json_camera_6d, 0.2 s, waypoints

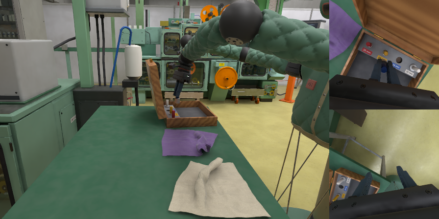R 143 -246 1491, -2 95 31, 67 -22 71, 66. L 63 -81 1148, -28 94 18, -39 -29 87, 15. Base. Camera 414, 2 -95 -31
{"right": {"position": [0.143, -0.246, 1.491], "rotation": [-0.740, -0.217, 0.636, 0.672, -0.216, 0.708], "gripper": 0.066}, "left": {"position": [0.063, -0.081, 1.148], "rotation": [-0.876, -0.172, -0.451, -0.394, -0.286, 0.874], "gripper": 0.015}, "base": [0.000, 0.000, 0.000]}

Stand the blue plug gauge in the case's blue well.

{"right": {"position": [0.142, -0.246, 1.491], "rotation": [-0.740, -0.216, 0.637, 0.672, -0.215, 0.708], "gripper": 0.066}, "left": {"position": [0.040, -0.088, 1.195], "rotation": [-0.898, -0.188, -0.398, -0.337, -0.290, 0.896], "gripper": 0.000}, "base": [0.000, 0.000, 0.000]}
